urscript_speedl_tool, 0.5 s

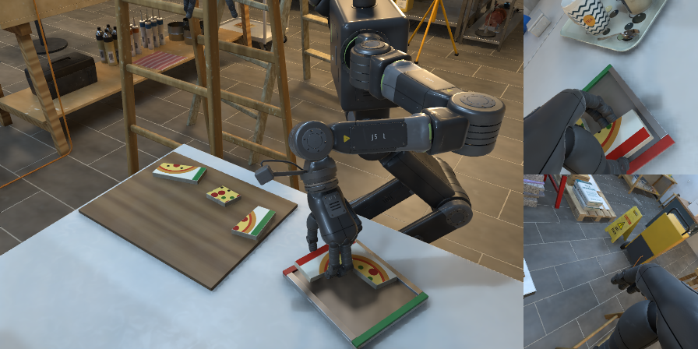R -130 333 1202, 0 100 0, -100 0 1, 96, tips 15 -12 123, 21 106 124, 4 106 125, -13 107 122, -28 104 102. L 111 606 594, -5 100 9, -48 -10 87, 46, tips 15 -15 124, 24 -77 125, 6 -77 125, -10 -43 56, -22 -42 50. Base. Camera 654, 0 57 82, 100 0 0

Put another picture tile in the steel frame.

speedl(in_tool([0.000, 0.000, 0.000, 0.00, 0.00, 0.00]), a=5) # right
rq_move(0) # right
set_thumb([0.000, 0.000, 0.000]) # right
set_index([0.000, 0.000, 0.000]) # right
set_middle([0.000, 0.000, 0.000]) # right
set_ring([0.000, 0.000, 0.000]) # right
set_little([0.000, 0.000, 0.000]) # right
speedl(in_tool([0.002, 0.003, 0.001, 0.00, 0.00, 0.00]), a=5) # left
rq_move(171) # left
set_thumb([0.000, 0.000, 0.000]) # left
set_index([0.000, 0.000, 0.000]) # left
set_middle([0.000, 0.000, 0.000]) # left
set_ring([0.000, 0.000, 0.000]) # left
set_little([0.000, 0.000, 0.000]) # left
set_base([0.000, 0.000, 0.000])
